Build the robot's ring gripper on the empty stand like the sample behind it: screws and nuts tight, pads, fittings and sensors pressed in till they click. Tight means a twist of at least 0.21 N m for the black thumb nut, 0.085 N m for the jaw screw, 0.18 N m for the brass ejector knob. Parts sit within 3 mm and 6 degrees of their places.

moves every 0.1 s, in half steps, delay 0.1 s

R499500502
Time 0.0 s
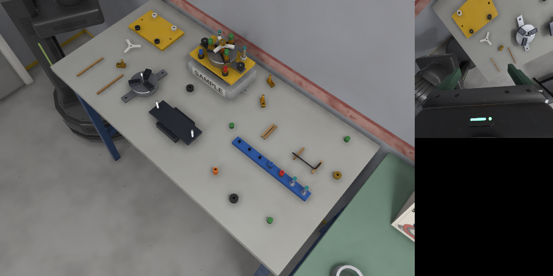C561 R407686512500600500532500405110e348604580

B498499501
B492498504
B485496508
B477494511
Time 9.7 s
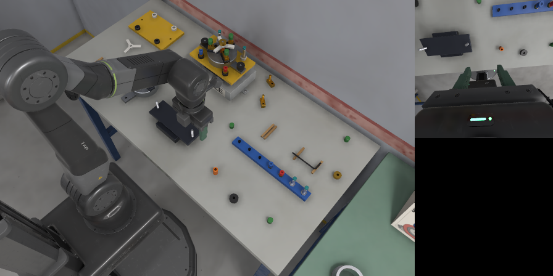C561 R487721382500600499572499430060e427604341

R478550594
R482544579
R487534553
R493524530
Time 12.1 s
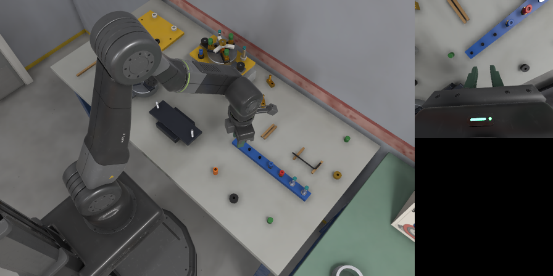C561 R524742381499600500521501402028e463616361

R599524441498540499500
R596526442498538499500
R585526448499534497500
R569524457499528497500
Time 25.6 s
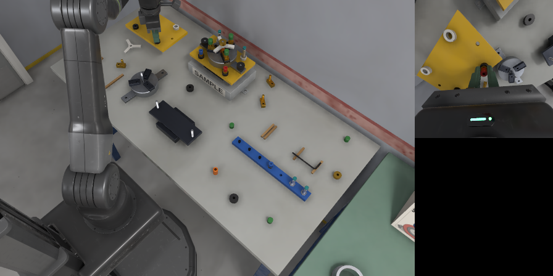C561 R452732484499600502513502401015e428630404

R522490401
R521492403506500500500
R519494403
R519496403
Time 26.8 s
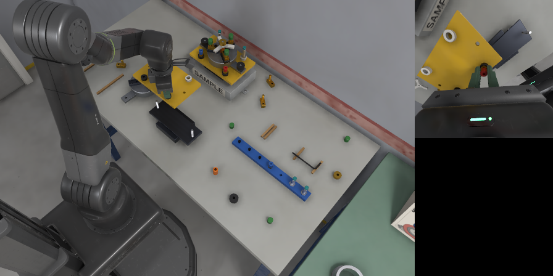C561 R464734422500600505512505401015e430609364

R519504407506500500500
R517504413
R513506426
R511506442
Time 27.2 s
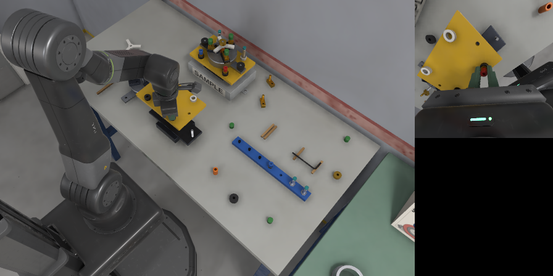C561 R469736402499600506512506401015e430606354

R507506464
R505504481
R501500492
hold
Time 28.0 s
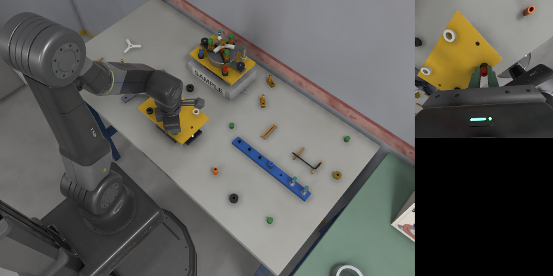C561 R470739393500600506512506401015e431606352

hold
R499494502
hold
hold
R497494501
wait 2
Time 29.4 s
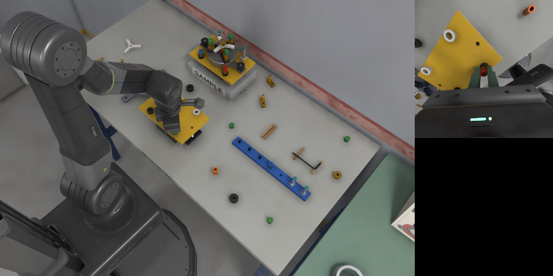C561 R470740393500600506510506401015e431606353

R498508499
R500504500
R498500499
hold
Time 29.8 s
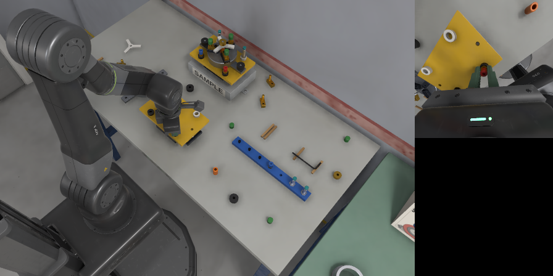C561 R470743393500600507510507401015e432607355

hold
hold
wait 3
R500502500
R500514500
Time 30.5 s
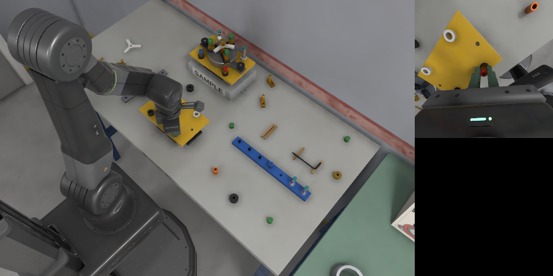C561 R470743393500600507510507401015e432607355

R498524499
R498526499
R500522500
R500514500
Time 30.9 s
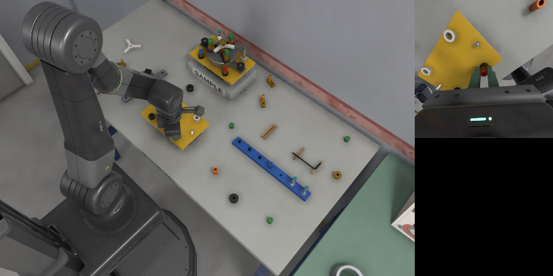C561 R470749393500600507510507401015e436608361

R498504499
hold
hold
R498496499504506501500
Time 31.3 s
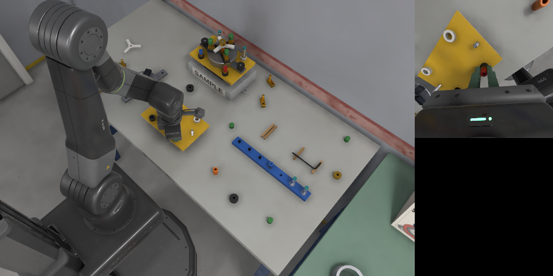C561 R470751393500600507510507401015e438609364

R500496500502514501500
R500496500502518501500
R500496500502518501500
R500496500502520501500
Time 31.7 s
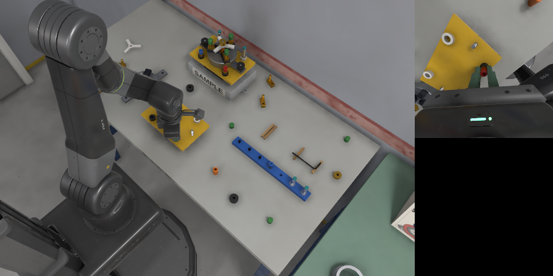C561 R470751393501600506501506400015e437609364

R500494500501520503500
R500494500501520503500
R500496500501520503500
R500496500501520503500
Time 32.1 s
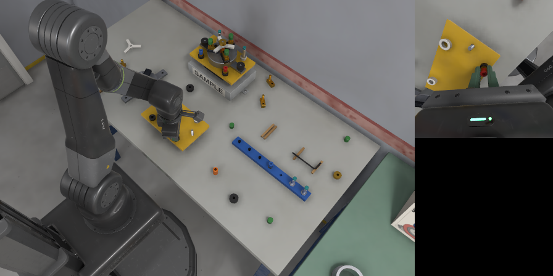C561 R471751393501600504488504401015e437610365

R500494500501520503500
R500494500501520503500
R500496500502520501500
R500496500502518501500
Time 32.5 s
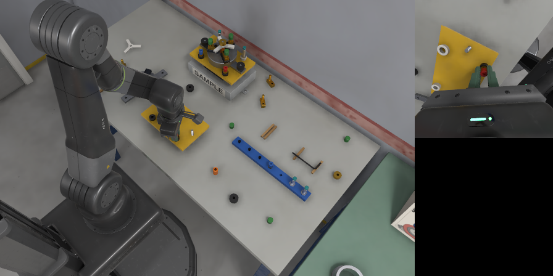C561 R470751393500600502475502403015e437610365

R500494500502516501500
R500490500502512501500
R500486500502506501500
hold
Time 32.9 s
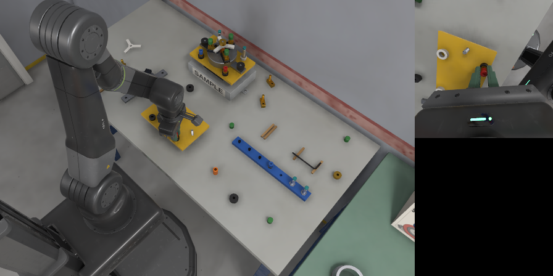C561 R470750393500600501466501406015e437610365

hold
hold
hold
hold
hold
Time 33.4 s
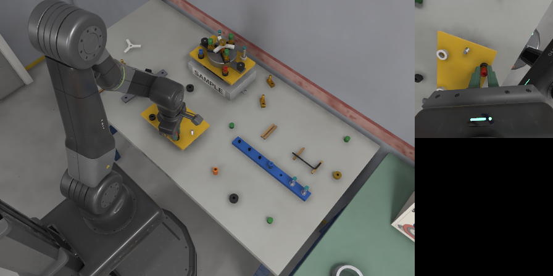C561 R471750393500600501465501406015e437609364

R501500496
R500510496496500499511
R500508496
R501502498
hold
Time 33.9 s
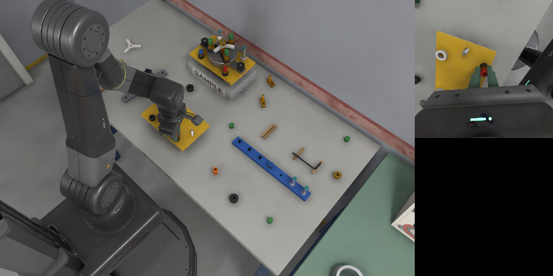C561 R471751393500600500466500406015e438610366

hold
hold
R499496497
R499482497
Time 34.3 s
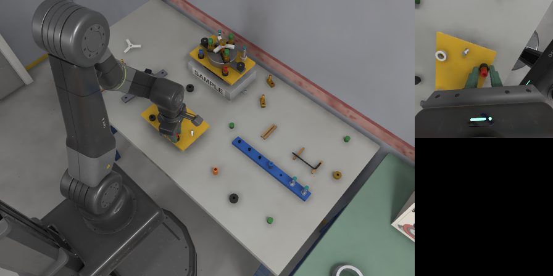C561 R471751393500600499465500406026e438610367

R497468501
R490460515
R480460537498502499495
R465468570
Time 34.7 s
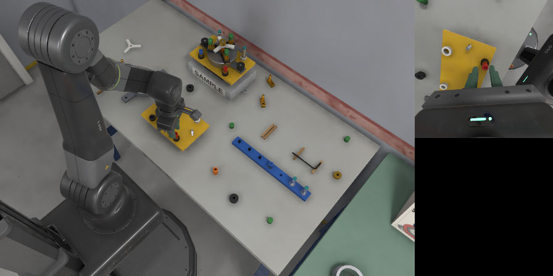C561 R469745395500600499465500406026e434608361

R451478597500502500500
R442488611502504501500
R439492614
R440496616500502500500
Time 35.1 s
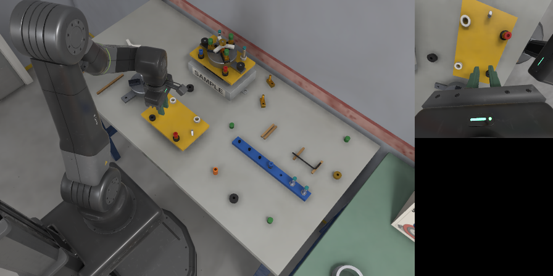C561 R459740416501600499463499407021e429609365

R440498616500504500500
R440500616
R441502613501504503500
R447506604
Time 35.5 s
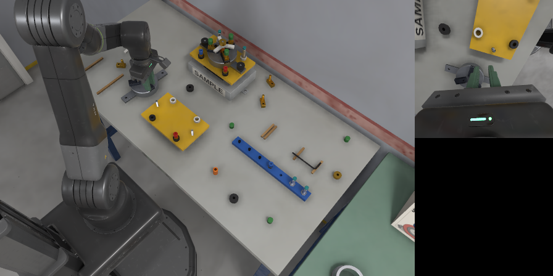C561 R446740441501600498461499408021e425614379

R454510590502502501500
R469514561
R481514534
R493508512
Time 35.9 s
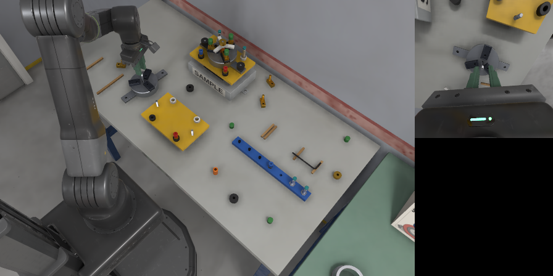C561 R437743458501600498459499409021e421620392

hold
hold
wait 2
R501498496
R502498494
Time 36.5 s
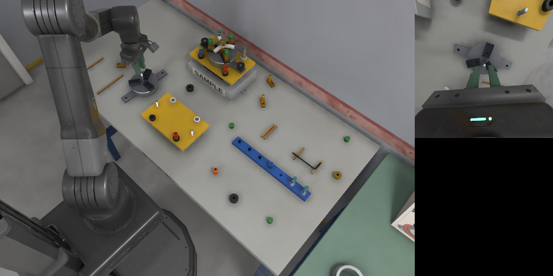C561 R437743459501600499459499409021e420621393

hold
hold
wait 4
R499508497502502501500
R499522497
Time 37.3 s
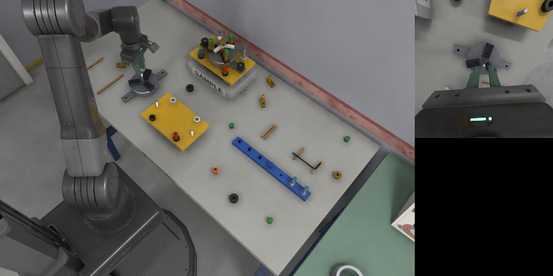C561 R437743458501600499459499409021e421621393

R499538497
R501548498502500501500
R501540498
R501526498
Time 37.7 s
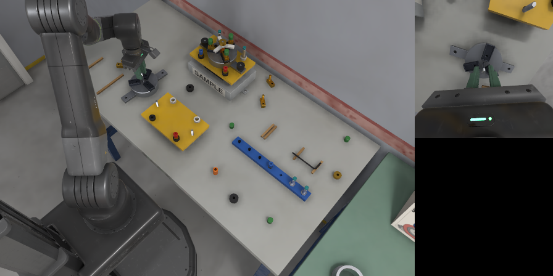C561 R437751458500600500459500409021e421624397

hold
R500502496
hold
R501498498500500500480
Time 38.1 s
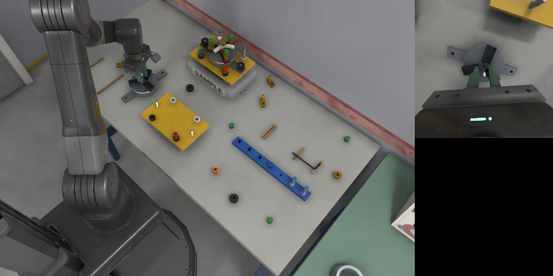C561 R437754458500600500459500409021e421626400

hold
hold
hold
hold
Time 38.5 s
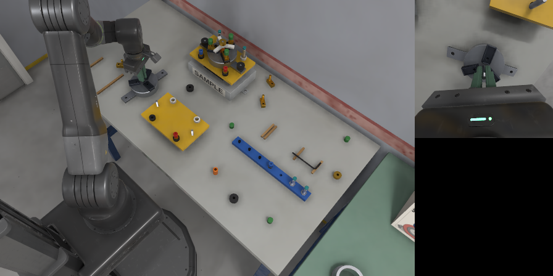C561 R437754458500600500459500409008e421626400

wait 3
R499490497
R501476496
R503450492502496501500
R507428486502488501500
R520414469500470500500
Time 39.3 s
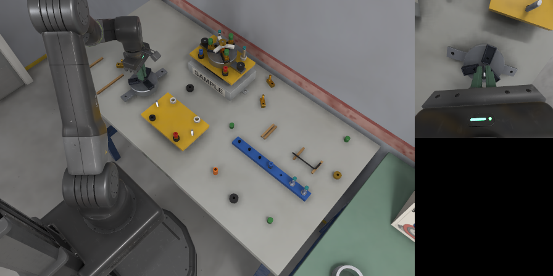C561 R437750458500600500460500409008e421624397

R533416452500452500500
R541432441502442501500
R543450437500438500500
R543462435501436498500
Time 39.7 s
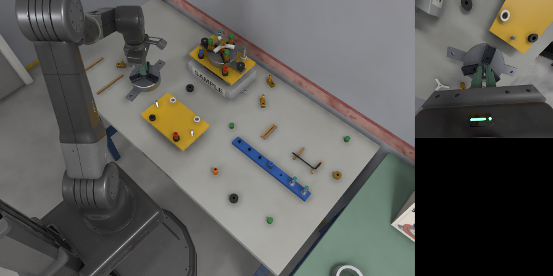C561 R443735449499600501490500400008e423615382

R543468435501436498500
R544474433500436500500
R543478435500436500500
R543480435500434500500
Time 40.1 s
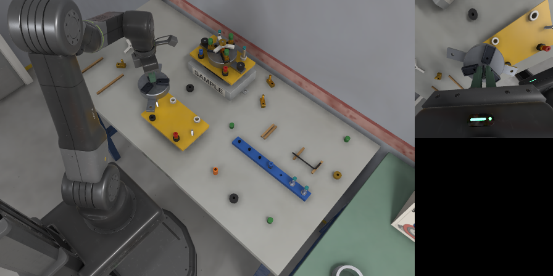C561 R452729435500600500537500407008e426610370

R543482435500434500500
R543488435500436500500
R543494437501438498500
R538502444501444498500
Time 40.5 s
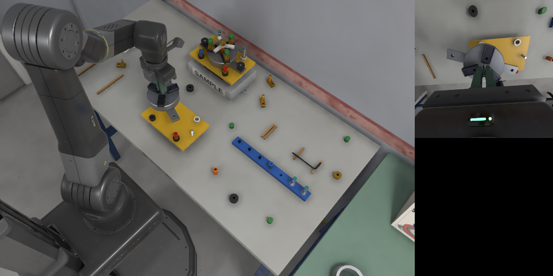C561 R462727422499600501576501435008e428607360

R530510454498454499500
R519512473498472499500
R507512488500488500500
hold
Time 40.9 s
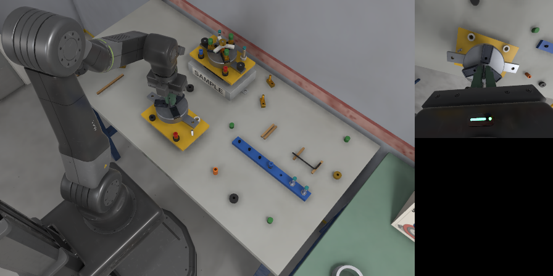C561 R468729412500600500593500464008e430607357

hold
hold
R501494498
hold
hold
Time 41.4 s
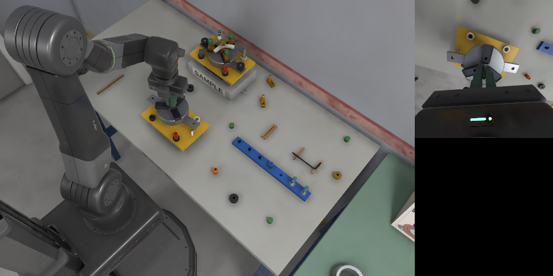C561 R468731412500600500594500465007e430607358

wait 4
R498494499
hold
R498494499
hold
hold
R501504498500508500500
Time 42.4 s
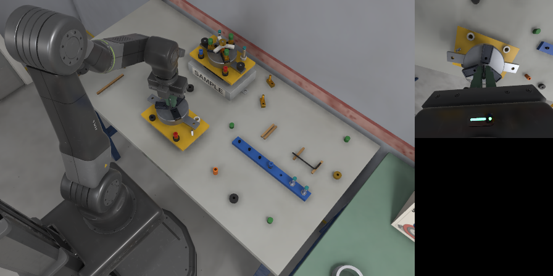C561 R468731412500600500594500465007e430607358

R501512498500518500500
R500518500498518499500
R500518500500514500500
R499524497
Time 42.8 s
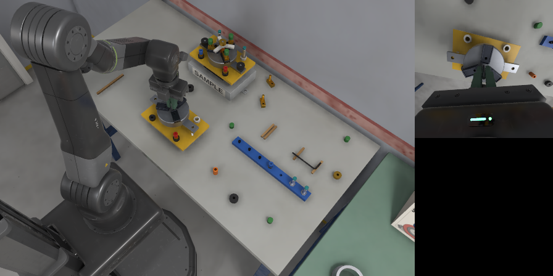C561 R468735412500600500589500455007e431608361

R499528497500502500500
R498538495
R497542490
R501530492
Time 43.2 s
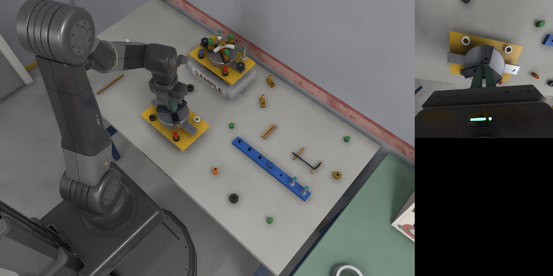C561 R468741413502600499589498454008e432609366

hold
hold
hold
R499502497498500499513
hold
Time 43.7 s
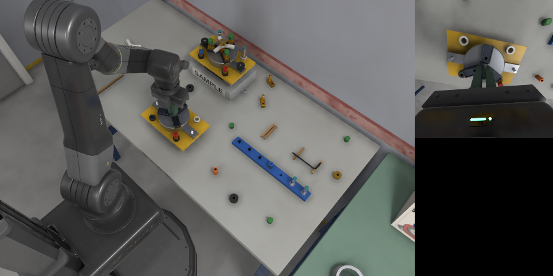C561 R468743412500600500588500453007e434610368

hold
hold
hold
hold
R501492498
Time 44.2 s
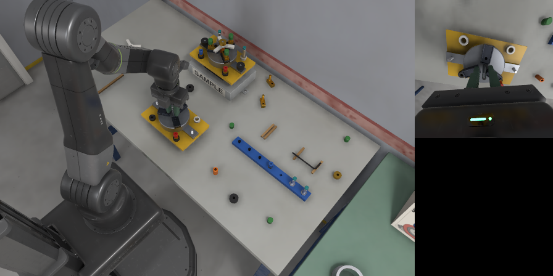C561 R468743412501600500588499453020e434610369

R500478500
R500464500
R499454497
R504462508502490501500
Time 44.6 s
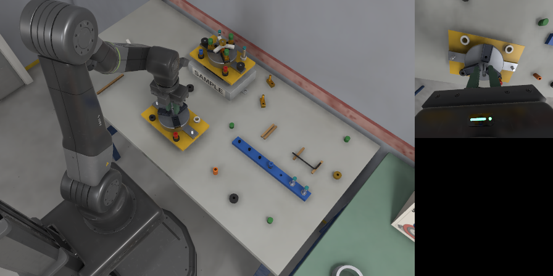C561 R468739412501600500588499453020e433609366

R509482527500474500500
R515504552500454500522
R521520576500434500500
R526530586500422500500
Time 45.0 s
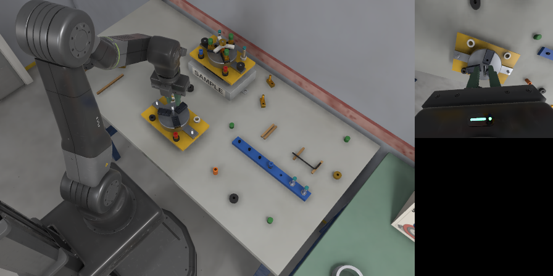C561 R470735418501600500596500471020e433609366

R526534591500418500500
R528538591500418500500
R528542591500416500500
R525548582502424501500
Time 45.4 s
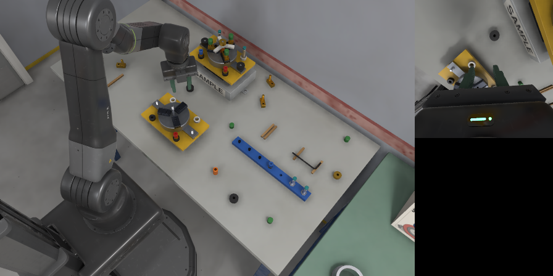C561 R476742438500600500596500529042e439618384

R520550567503438499500
R513546545503456499500
R504534523500476500500
R502520507
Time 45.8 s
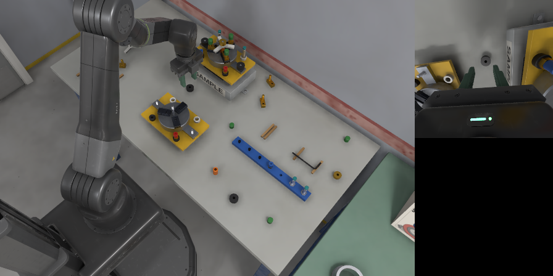C561 R480753453500600500572500569042e444628399

R500506500503498499500
R499500497503500499500
hold
R501498498
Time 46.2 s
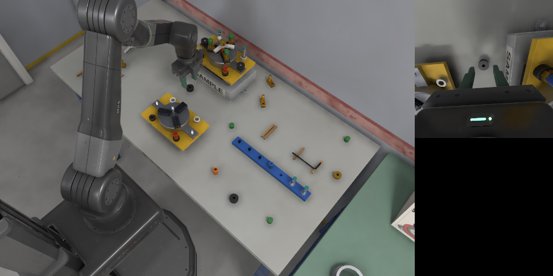C561 R480756454500600500569500572042e444630401

hold
hold
R501496496
hold
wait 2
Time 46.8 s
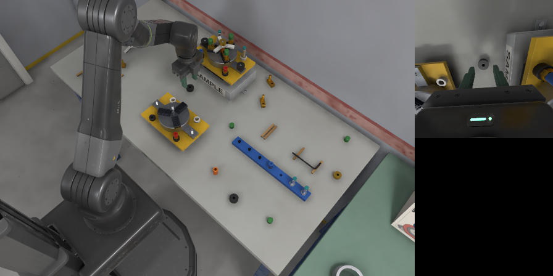C561 R481755454500600500569500572042e444630400

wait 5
R499500497
hold
hold
hold
R499508497
R499520497
R499534497
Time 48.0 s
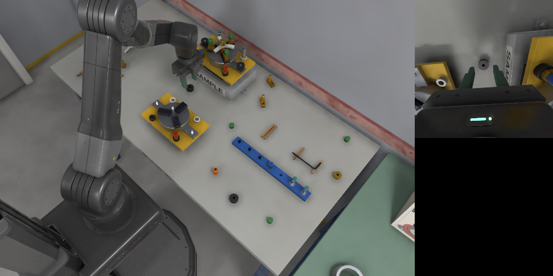C561 R481756453500600500569500572042e444630401

R499542497
R500536496
R500522496
R499508497
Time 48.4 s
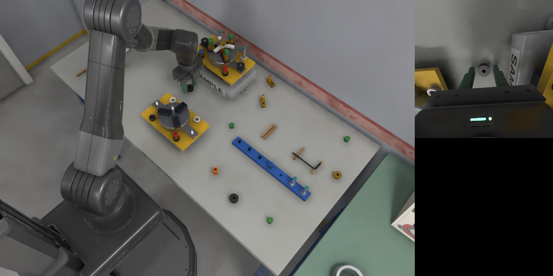C561 R481764453500600500569500572042e446634405

hold
hold
R501498498499500502460
R501498498499500502460
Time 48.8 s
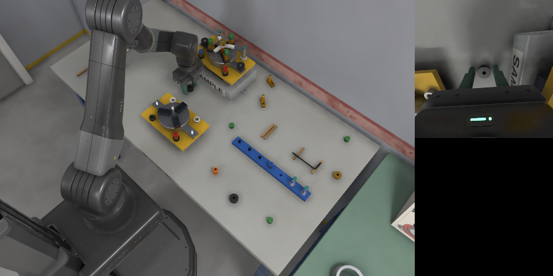C561 R480766453500600500569500572042e446635406

R501500498500500500460
hold
R499498497500500500468
hold
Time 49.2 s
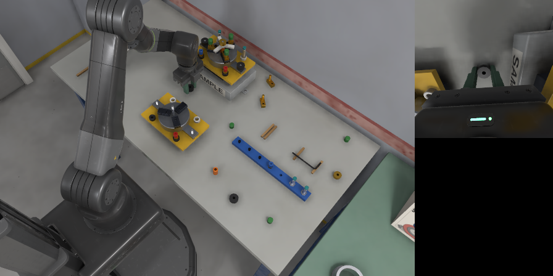C561 R481766453500600500569500572029e446635406

hold
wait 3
R499484497
R498464495502496501500
R487438484502480501500
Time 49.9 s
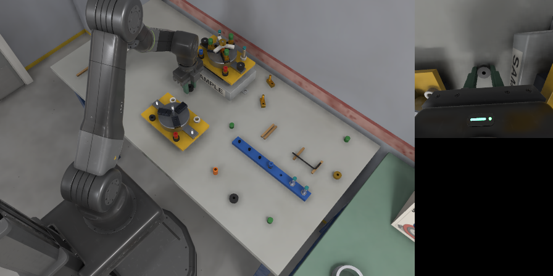C561 R481765453500600500569500572029e446634405

R474420473500460500500
R461424462499438497500
R452442452500422500500
R447462448500414500500
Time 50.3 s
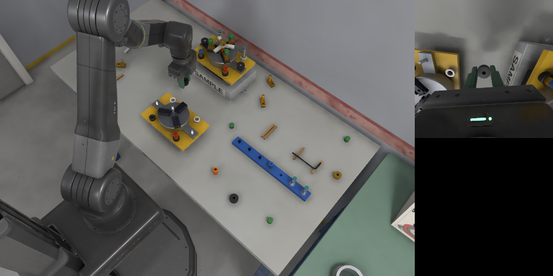C561 R475750448500600500546500589029e440624395

R445474448500412500500
R445482448498414499500
R447486448500414500500
R446492450500414500500
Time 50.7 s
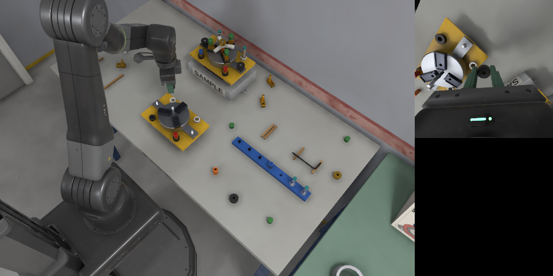C561 R464744438501600500484500599029e433616383

R450496452500420500500
R462504465500440500500
R478510479500464500500
R491508490499484502500
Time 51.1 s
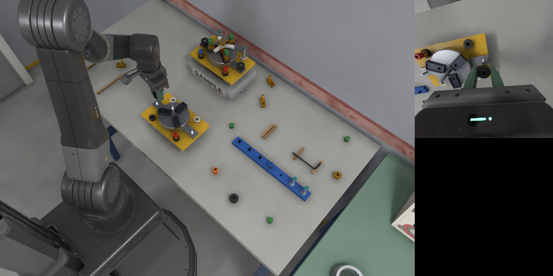C561 R453743428501600501434500575029e428612376

hold
R501500498500500500500
hold
hold
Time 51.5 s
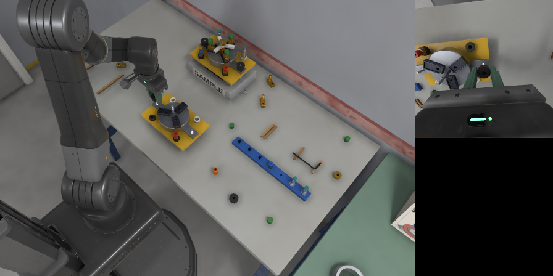C561 R452744427500600500428500570029e427613376

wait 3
R501506498
R503514499498500499500
R503520499
R501520498
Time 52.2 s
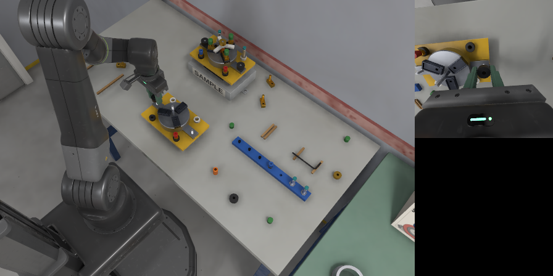C561 R452746427501600500429501570029e428613378

R501518498
R501518498
hold
hold
